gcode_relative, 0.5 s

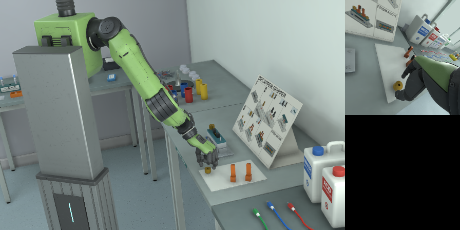R 149 -461 41, 0 1 -100, -18 -98 0, 25, tips 15 19 124, 15 74 126, 7 43 74, -10 40 66. Base. Camera -1420 -999 979, 85 36 -39, 35 -93 -10

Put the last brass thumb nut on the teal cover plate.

G91 G1 X0.6 Y0.5 Z-14.1 A0.8 B0.2 C0.0 S10.7
M100 (thumb) 0.1 5.5 0.0
M100 (index) 0.1 -9.5 0.1
